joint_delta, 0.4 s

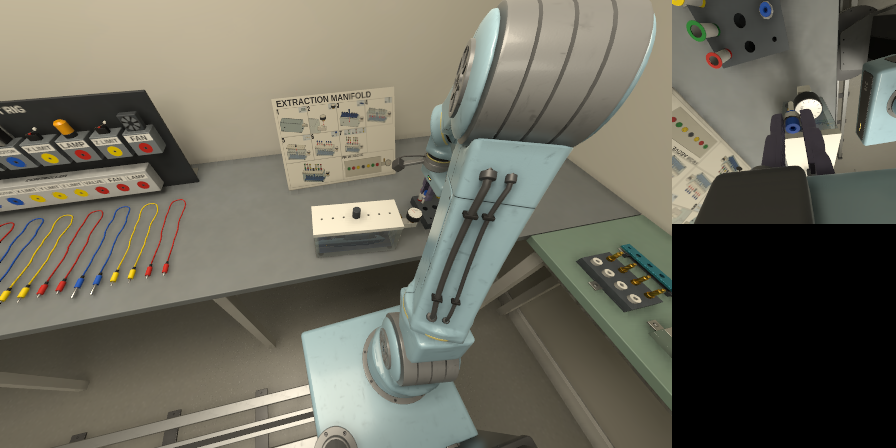R joints 10 11 -22 119 -11 59 45, 397 -191 162, 0 -1 -100, -100 9 0, 17. Torso joints 487. Base. Head -15 52. Camera 13 165 608, 60 -16 -79, -26 -97 0

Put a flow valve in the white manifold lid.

R400435538553464513679495 B500500500
